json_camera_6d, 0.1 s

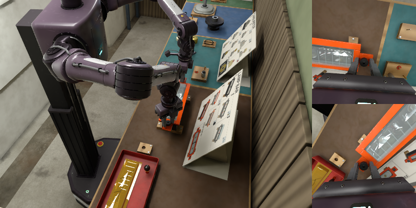R 55 81 1092, 0 70 72, 86 -37 35, 32. L 142 -141 1309, 0 70 72, 23 -70 68, 32. Base. Camera 950, 0 -70 -72
{"right": {"position": [0.055, 0.081, 1.092], "rotation": [-0.507, -0.617, 0.601, 0.862, -0.366, 0.351], "gripper": 0.032}, "left": {"position": [0.142, -0.141, 1.309], "rotation": [-0.973, -0.169, 0.159, 0.232, -0.696, 0.680], "gripper": 0.032}, "base": [0.000, 0.000, 0.000]}

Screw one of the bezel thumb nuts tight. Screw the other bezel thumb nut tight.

{"right": {"position": [0.055, 0.082, 1.090], "rotation": [-0.507, -0.618, 0.601, 0.862, -0.365, 0.352], "gripper": 0.019}, "left": {"position": [0.143, -0.141, 1.309], "rotation": [-0.973, -0.170, 0.158, 0.232, -0.696, 0.680], "gripper": 0.019}, "base": [0.000, 0.000, 0.000]}
